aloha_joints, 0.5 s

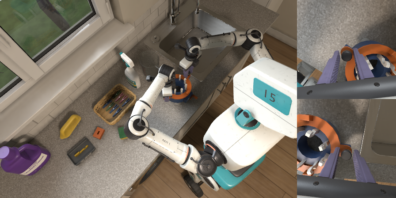R joints 97 23 -86 89 97 -97 -123, 479 -83 109, 0 0 -100, 15 -99 0, 35. L joints 116 29 -108 100 -69 81 122, 444 110 109, 0 0 -100, 83 -56 0, 35. Torso joints 377. Base. Camera 39 439 1211, 37 -20 -91, -60 -79 -8
[2.022, 0.507, -1.891, 1.751, -1.200, 1.419, 2.131, 0.28, 1.700, 0.409, -1.500, 1.547, 1.687, -1.697, -2.145, 0.28, 0.377, 0.000, 0.000, 0.000]

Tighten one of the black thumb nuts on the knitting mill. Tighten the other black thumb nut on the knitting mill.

[2.051, 0.495, -1.928, 1.751, -1.176, 1.394, 2.543, 0.28, 1.679, 0.405, -1.471, 1.546, 1.669, -1.716, -2.564, 0.28, 0.377, 0.000, 0.000, 0.000]
